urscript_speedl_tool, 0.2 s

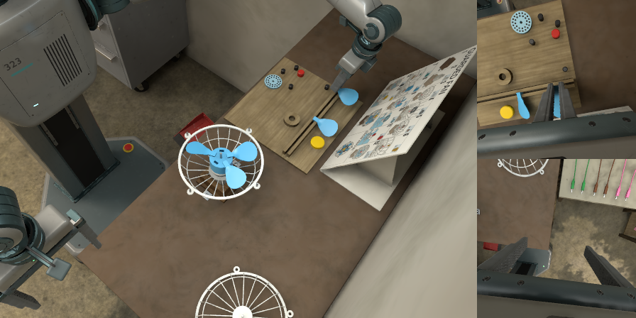R -295 715 166, 0 100 0, -63 0 -78, 128. L 316 872 746, -14 98 12, 67 0 74, 11. Base. Camera 952, 3 87 49, 100 -3 0

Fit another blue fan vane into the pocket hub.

speedl(in_tool([0.000, 0.000, 0.000, 0.00, 0.00, 0.00]), a=5) # right
rq_move(0) # right
speedl(in_tool([0.029, -0.216, -0.070, -0.11, -0.06, 0.71]), a=5) # left
rq_move(238) # left
set_base([0.000, 0.000, 0.00])
